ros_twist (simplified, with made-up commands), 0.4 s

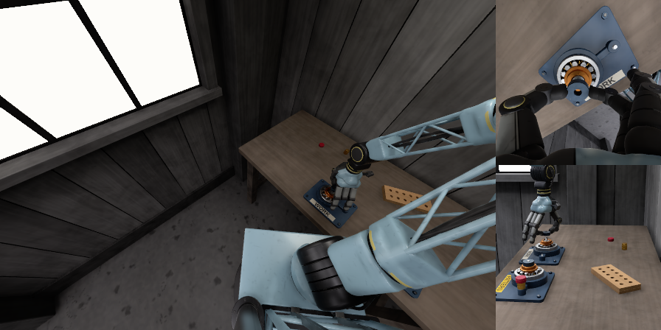R 428 -184 962, 0 -1 -100, -100 -2 0, 32, tips 0 -30 158, 30 94 176, 0 26 159, -30 94 176. Base. Camera 13 209 1690, 58 5 -81, 9 -100 0

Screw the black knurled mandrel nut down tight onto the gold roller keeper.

twist: {linear: {x: -0.001, y: 0.002, z: -0.008}, angular: {x: 0.01, y: 0.00, z: 0.01}}
gripper: {position: 0.018}
thumb: {thumb_x: 0.000, thumb_y: 0.000, thumb_z: 0.000}
index: {index_x: 0.000, index_y: 0.000, index_z: 0.000}
middle: {middle_x: 0.000, middle_y: 0.000, middle_z: 0.000}
ring: {ring_x: 0.000, ring_y: 0.000, ring_z: 0.000}
cmd_vel: {linear: {x: 0.000, y: 0.000}, angular: {z: 0.000}}
